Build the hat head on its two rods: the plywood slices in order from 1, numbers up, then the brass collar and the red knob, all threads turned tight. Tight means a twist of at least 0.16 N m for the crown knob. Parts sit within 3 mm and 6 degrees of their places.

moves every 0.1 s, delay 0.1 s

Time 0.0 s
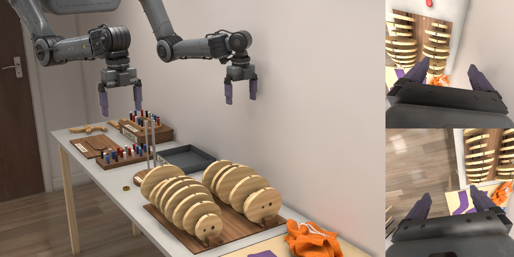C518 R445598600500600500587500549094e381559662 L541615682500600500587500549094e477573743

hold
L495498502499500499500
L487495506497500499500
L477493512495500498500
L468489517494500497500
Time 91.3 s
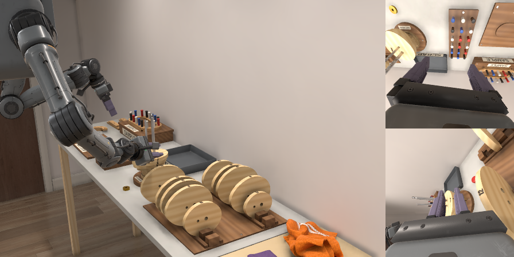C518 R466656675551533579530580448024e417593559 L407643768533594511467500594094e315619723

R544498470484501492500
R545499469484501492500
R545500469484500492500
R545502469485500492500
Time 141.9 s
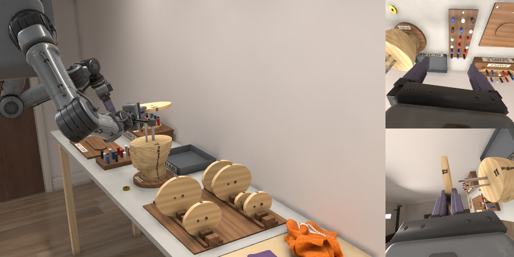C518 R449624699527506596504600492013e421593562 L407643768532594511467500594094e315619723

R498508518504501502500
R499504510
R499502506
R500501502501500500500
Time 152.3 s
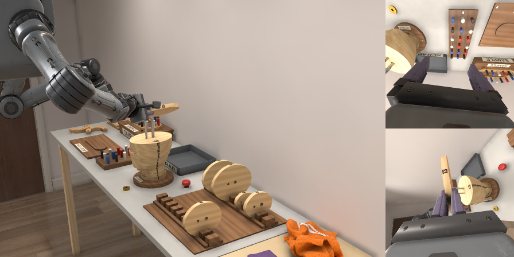C518 R457618679531530590520591463013e423567545 L407643768532594511467500594094e315619723

R487509547516500508500
R488512544516500508500
R489514539515500508500
R491515533513500507500
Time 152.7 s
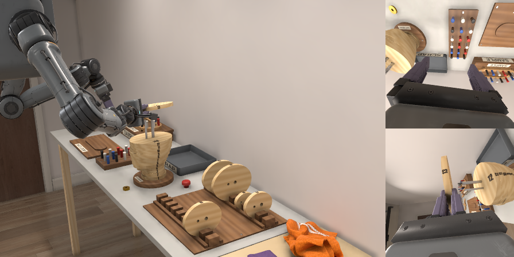C518 R451623700528512595508599485013e425588560 L407643768532594511467500594094e315619724

R494513524510500505500
R496510515507500503500
R498506508504500502500
R499503504502500501500
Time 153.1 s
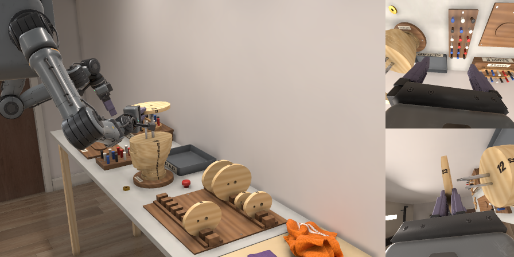C518 R448628709527502596500600498013e422600571 L407643768532594511467500594094e315619724

R500500502
hold
hold
R500506500502501499500
R499513501502502499500
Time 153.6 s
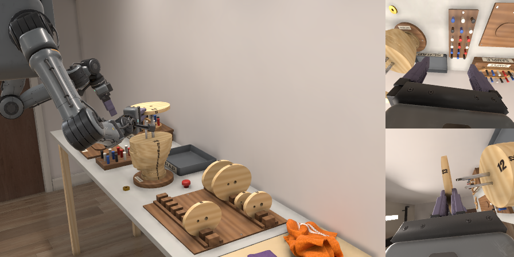C518 R448629710527501596500600499013e421601572 L407643768532594511467500594094e315619723

R498517502501502500500
R500518501
R500518500
R500519500
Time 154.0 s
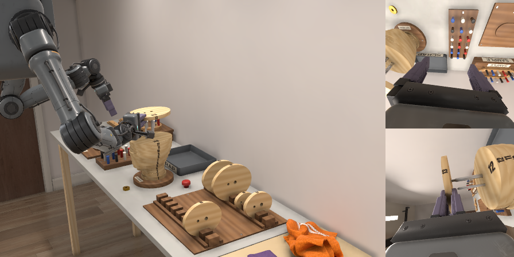C518 R448635710529500596500600501013e419604575 L407643768532594511467500594094e315619724

R500525500
R500532500
R500529500
R500525501500500500511
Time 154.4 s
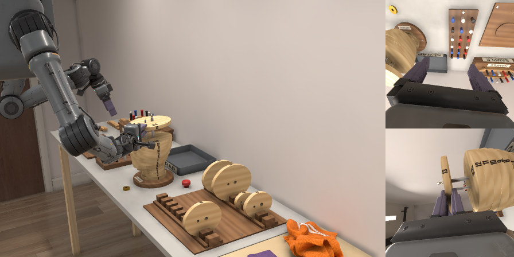C518 R448646710529499596500600501013e416608579 L407643768532594511467500594094e315619724

R500515501
R500507500
hold
hold
